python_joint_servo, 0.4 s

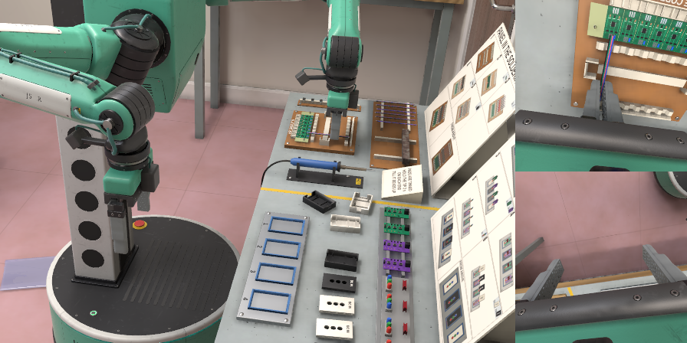R joints 65 131 -68 117 106 -85 -12, 208 -661 928, 0 0 -100, 0 100 0, 110. L joints 94 12 -99 99 -87 82 -94, 510 -50 813, -1 0 -100, 0 100 0, 5. Torso joints 493. Base. Camera 543 -1580 1621, -12 85 -52, 99 16 3
right.servo_j([1.128, 2.287, -1.186, 2.035, 1.844, -1.480, -0.208])
right.gripper.move(0.110)
left.servo_j([1.635, 0.215, -1.720, 1.726, -1.525, 1.425, -1.643])
left.gripper.move(0.005)
torso.move(0.493)
base.move(0.000, 0.000, 0.000)

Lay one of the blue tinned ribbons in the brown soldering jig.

left.servo_j([1.623, 0.216, -1.725, 1.721, -1.536, 1.413, -1.647])
left.gripper.move(0.006)
